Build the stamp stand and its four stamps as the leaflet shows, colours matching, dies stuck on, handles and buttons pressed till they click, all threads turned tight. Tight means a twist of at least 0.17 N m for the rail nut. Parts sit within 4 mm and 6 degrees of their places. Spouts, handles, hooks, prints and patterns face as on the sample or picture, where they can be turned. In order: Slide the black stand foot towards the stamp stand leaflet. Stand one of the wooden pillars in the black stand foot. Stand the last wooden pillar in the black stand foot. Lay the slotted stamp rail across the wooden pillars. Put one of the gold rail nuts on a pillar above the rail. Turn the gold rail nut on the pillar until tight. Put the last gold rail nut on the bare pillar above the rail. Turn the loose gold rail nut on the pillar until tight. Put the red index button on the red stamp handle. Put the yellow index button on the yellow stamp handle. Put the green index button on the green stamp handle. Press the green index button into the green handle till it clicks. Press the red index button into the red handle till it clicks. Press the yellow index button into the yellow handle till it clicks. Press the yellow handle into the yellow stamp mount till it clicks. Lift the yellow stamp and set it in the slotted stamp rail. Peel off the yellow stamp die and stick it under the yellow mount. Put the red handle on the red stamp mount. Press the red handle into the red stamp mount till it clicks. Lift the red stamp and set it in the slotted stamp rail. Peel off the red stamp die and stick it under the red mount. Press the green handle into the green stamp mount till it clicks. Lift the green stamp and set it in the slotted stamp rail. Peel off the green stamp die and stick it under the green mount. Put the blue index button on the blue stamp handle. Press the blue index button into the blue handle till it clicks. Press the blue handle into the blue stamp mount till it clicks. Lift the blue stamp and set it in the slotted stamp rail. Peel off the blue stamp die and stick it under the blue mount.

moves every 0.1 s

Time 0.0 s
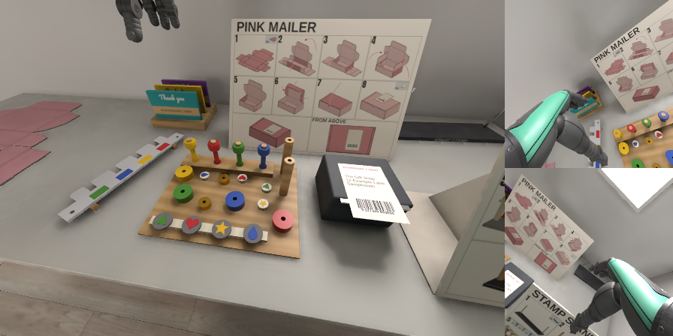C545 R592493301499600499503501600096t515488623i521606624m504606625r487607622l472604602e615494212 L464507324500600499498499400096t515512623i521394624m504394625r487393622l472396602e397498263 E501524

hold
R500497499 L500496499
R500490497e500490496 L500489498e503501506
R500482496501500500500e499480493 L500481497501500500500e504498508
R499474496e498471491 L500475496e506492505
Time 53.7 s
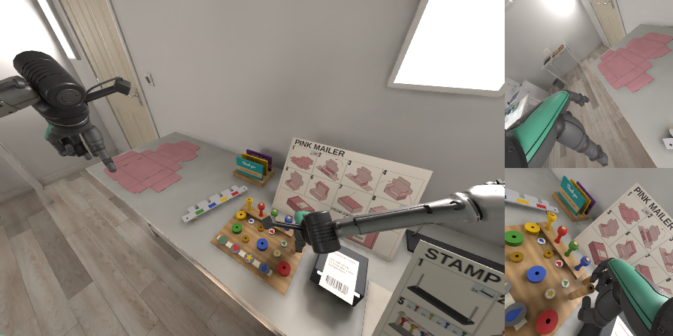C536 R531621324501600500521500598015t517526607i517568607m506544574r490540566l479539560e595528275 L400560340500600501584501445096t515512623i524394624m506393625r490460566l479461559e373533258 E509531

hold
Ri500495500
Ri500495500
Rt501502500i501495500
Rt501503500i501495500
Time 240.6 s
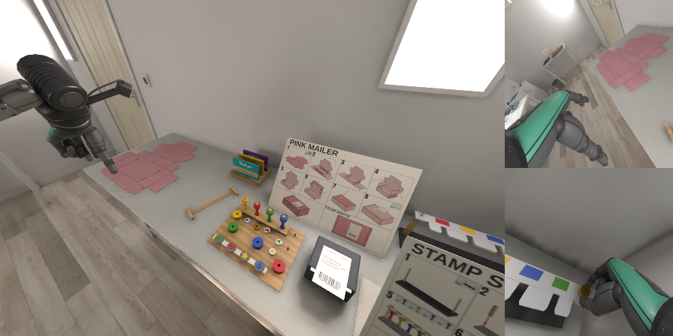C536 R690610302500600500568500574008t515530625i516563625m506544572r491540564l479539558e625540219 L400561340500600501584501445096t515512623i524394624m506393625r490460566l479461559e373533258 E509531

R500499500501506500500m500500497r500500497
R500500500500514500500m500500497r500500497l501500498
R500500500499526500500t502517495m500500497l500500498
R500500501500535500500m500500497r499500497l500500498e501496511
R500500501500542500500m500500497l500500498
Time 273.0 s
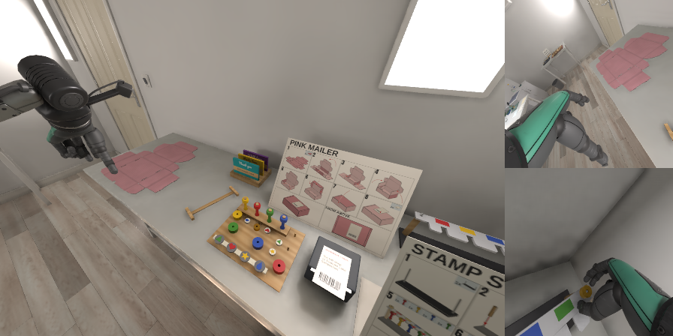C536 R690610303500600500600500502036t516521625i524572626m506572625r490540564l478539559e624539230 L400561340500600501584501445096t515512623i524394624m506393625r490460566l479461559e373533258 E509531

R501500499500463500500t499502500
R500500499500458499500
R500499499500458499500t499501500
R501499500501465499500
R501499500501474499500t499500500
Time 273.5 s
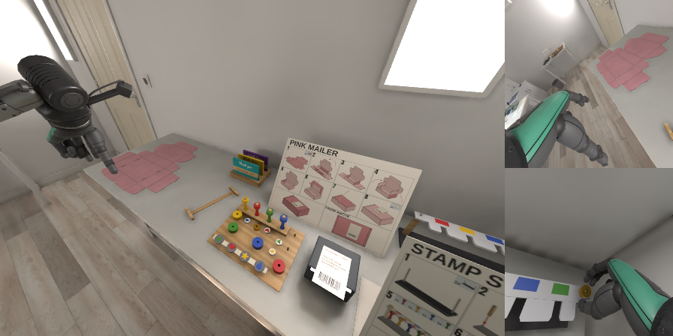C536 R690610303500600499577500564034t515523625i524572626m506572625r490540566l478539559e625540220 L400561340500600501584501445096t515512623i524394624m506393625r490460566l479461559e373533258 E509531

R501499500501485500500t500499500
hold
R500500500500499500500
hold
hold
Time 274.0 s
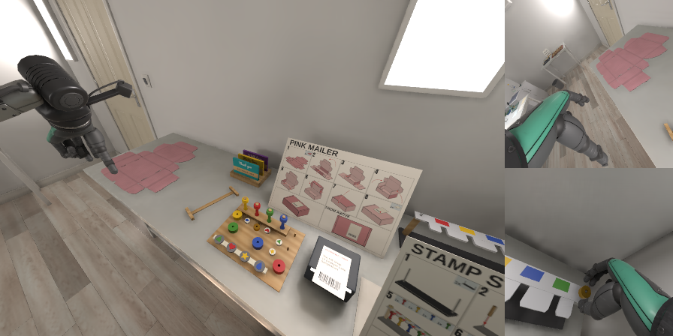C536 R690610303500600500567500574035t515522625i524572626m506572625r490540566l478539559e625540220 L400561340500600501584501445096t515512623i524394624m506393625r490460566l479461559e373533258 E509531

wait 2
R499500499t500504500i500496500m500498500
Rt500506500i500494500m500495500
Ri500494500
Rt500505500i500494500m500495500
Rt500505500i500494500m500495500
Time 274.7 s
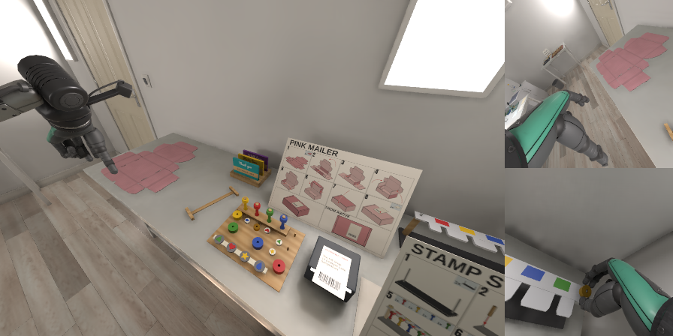C536 R690611303500600500567500574023t515528625i524565626m506567625r490540566l478539559e625540219 L400561340500600501584501445096t515512623i524394624m506393625r490460566l479461559e373533258 E509531

Rt500505500i500494500m500495500
Rt500500499i500499499m500495500
Rt500499499m500495500
Rt501509498i499493499m500498499
Rt502523493i498487497m500493496r500501498l501500498
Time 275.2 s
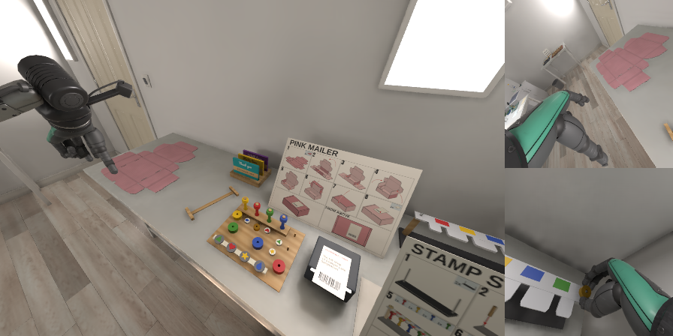C536 R690610303500600500567500574018t515528624i524562626m506561626r490540566l478539559e625540219 L400561340500600501584501445096t515512623i524394624m506393625r490460566l479461559e373533258 E509531

Rt503531489i497484495m499489494r500500497
Rt503527490m499490495r500500497l501500497
Rr500500497
Rr500500497l500500498
Rt504526490r500500497l500500498
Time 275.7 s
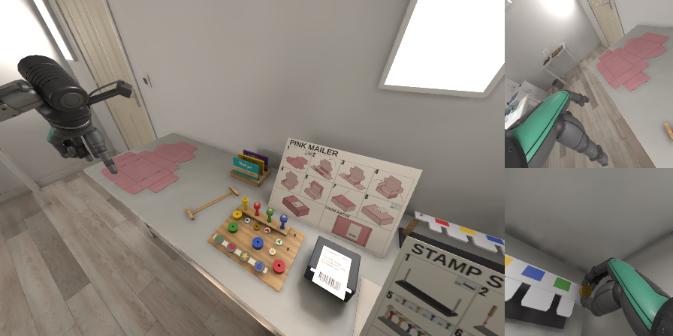C536 R690611303500600500567500574015t514531624i524562626m506561625r490540561l479540556e625540219 L400561340500600501584501445096t515512623i524394624m506393625r490460566l479461559e373533258 E509531

hold
Rt505527489i497484494m500489495r500501497l500501498
R500499500500501500500t505528489l500501498
R500499500500507500500
R500500500500514500500t505529489i497483494r500501498l500501498
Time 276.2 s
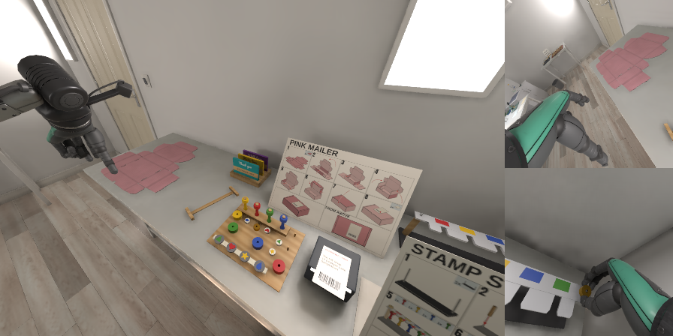C536 R690610303500600500572500569015t514531624i524562626m506561625r490541557l479541553e625540219 L400561340500600501584501445096t515512623i524394624m506393625r490460566l479461559e373533258 E509531

R500500500500517500500
R500500501500518500500t505526490i497485494m499490495r499501499
R500500501500518501500
R500500501500518500500t505527489i496484494m499489495r499502499
R500500501500518500500t506531487i496483493m500488494e501496510
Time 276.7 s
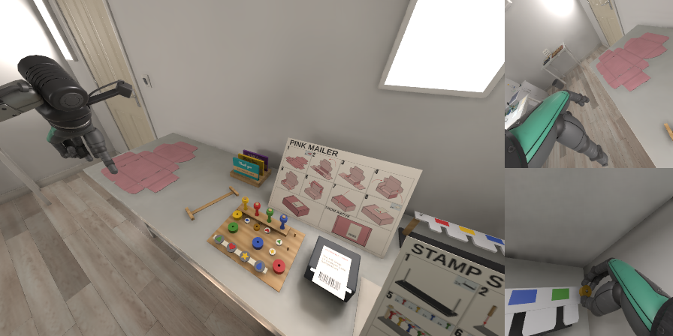C536 R690610303500600500591500542015t513531624i525561626m505561624r490543556l478541551e625540221 L400561340500600501584501445096t515512623i524394624m506393625r490460566l479461559e373533258 E509531

R500500501500518500500t506532486i496482493m500487494
R500500501500517500500t507535484i496480492m500486493
R500500501499517500500t508535484
R500500501500518501500m499485493
R500500501500518501500
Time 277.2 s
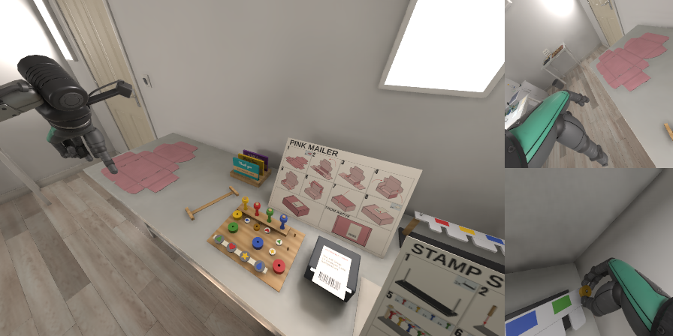C536 R690610303500600500599500511014t512531624i525560626m507561625r489543556l478542551e624538227 L400561340500600501584501445096t515512623i524394624m506393625r490460566l479461559e373533258 E509531

R500500501500518500500
R500500501500517500500
R500500501500511500500
Rt510536484
hold
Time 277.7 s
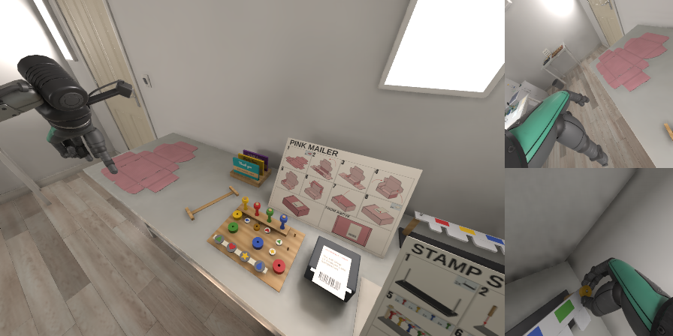C536 R690610303501600500600499492014t512531624i525560626m506561625r489543556l478542551e623539233 L400561340500600501584501445096t515512623i524394624m506393625r490460566l479461559e373533258 E509531

hold
Rt505519494i497490497m499492497
Rt499500500i500499500m500500501
Rt499499500i500501500m500501500
R500501501t500499500i500501500m500502500
Rt500499499i500502499m500502499
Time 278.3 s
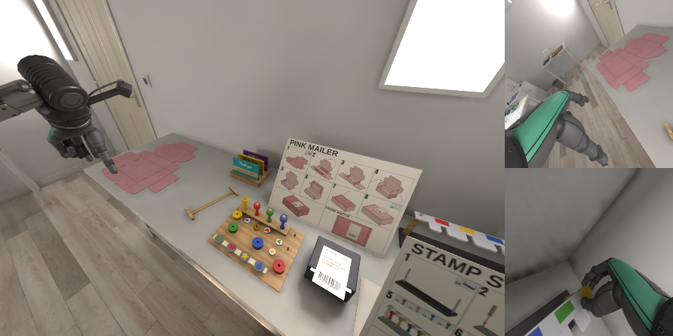C536 R690610303501600500600499492019t511529625i525563626m506563625r489543556l478542551e623538233 L400561340500600501584501445096t515512623i524394624m506393625r490460566l479461559e373533258 E509531

Rt501498499i500502499m500503499
Rt502492500i500508500m501509500r500498504l500499502
Rt503491500i499509500m500509500l501498505
Rt504492500i499506500m500505500r500498507l500499504
Rt503495500m500501500r500500504
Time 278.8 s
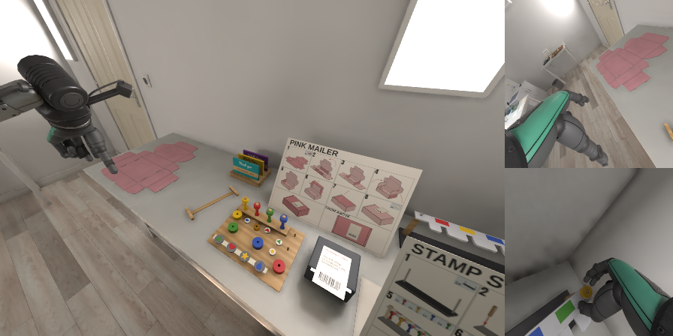C536 R690610303500600500600500492037t515520624i524572625m506572625r490541562l478540555e623539233 L400561340500600501584501445096t515512623i524394624m506393625r490460566l479461559e373533258 E509531

R500500500500497500500r500500504l500500502
R500500500500491500500
R500500499500480500500t501500501r500500502l501500502
R500499499500468500500t500501501r500500502l501500502
R500499499500460500500
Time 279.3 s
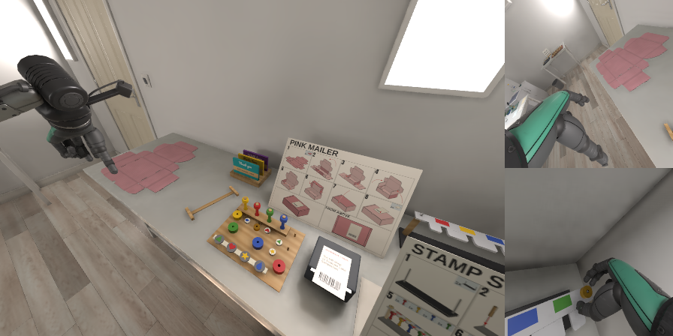C536 R690610303500600500596500527038t517519625i524572625m506572625r490541565l478540558e624539226 L400561340500600501584501445096t515512623i524394624m506393625r490460566l479461559e373533258 E509532

R500500499500457499500t499502500r500499501
R501499499501461499500t499502500l500499501
R502499499501469499500t498502500
R501499500501479499500
R501499500500490500500
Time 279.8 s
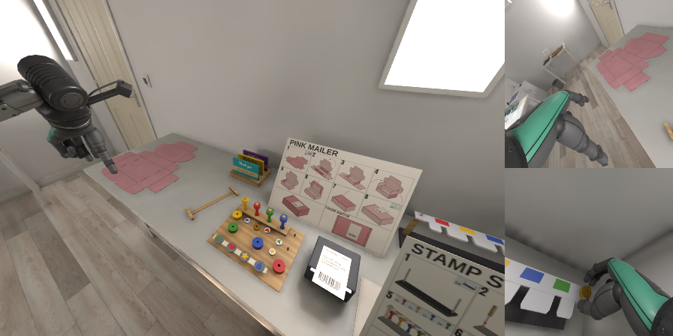C536 R690610303501600500568500573035t515522625i524572625m506572625r490540566l478539560e625540219 L400561340500600501584501445096t515512623i524394624m506393625r490460566l479461559e373533258 E509531

R500499500500497500500l501500500
hold
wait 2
R500500499
R501500498t500504500i500497500m500498501
Rt500506500i500495500m500496501
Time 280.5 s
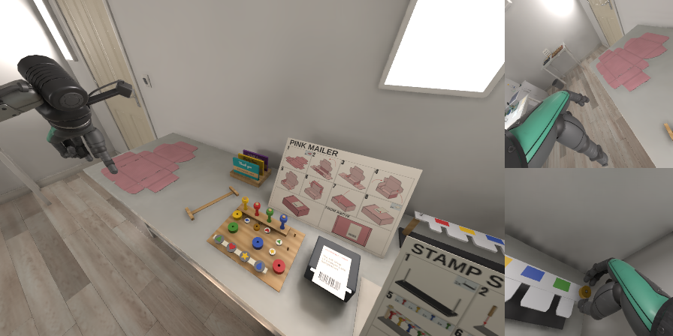C536 R690610303500600500567500574034t515523625i524571625m506572625r490540566l479539559e625540219 L400561340500600501584501445096t515512623i524394624m506393625r490460566l479461559e373533258 E509531

R500500499t500506500i500495500m500495500
Rt500506500i500495500m500494500
Rt500505500i500495500m500494500
Rt500502500i500495500m500495500
Rt500500499i500497500m500494500
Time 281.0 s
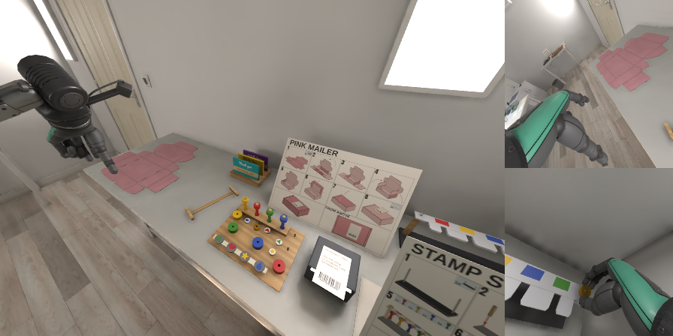C536 R690610303500600500567500574019t515529625i524564626m506563626r490540566l479539559e625540219 L400561340500600501584501445096t515512623i524394624m506393625r490460566l479461559e373533258 E509531

Ri499500500m500494500
Rt500509498i499496499m500497499
Rt502522494i498490497m499493496r500501498l500501498
Rt503530489i498485495m499489493r500500497l501500497
Rt503526490i498486495m499489494r500500497l501500497
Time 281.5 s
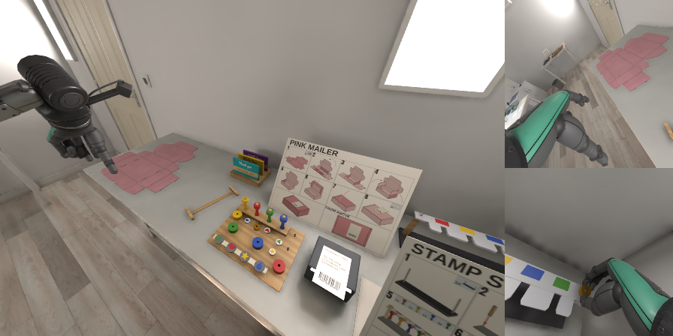C536 R690610303500600500567500574015t515531624i524563626m506560625r490540564l479539557e625540219 L400561340500600501584501445096t515512623i524394624m506393625r490460566l479461559e373533258 E509531

Rr500500497l501500498
Rt503525491r500500497l501500498
Rr500500497l500500498
hold
Rr500501497l500500498
R500500500500501500500
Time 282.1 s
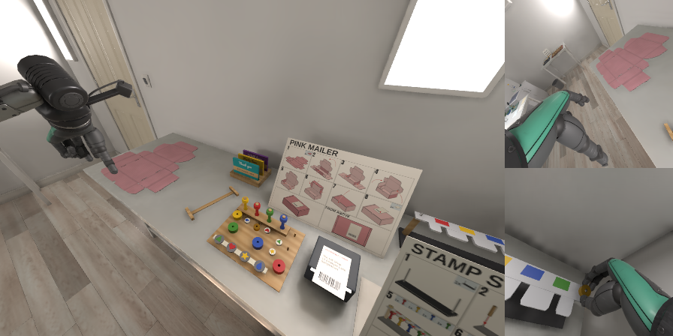C536 R690610303500600500567500574015t515531624i524563626m506560625r490540559l479539554e625540219 L400561340500600501584501445096t515512623i524394624m506393625r490460566l479461559e373533258 E509531

R500500500500507500500m500490496r500501497l500501498
R500500501500514501500
R500500501500517501500
R500500501500518500500r500501499l500501499
R500500501500518500500t505529488i498485494m500488494
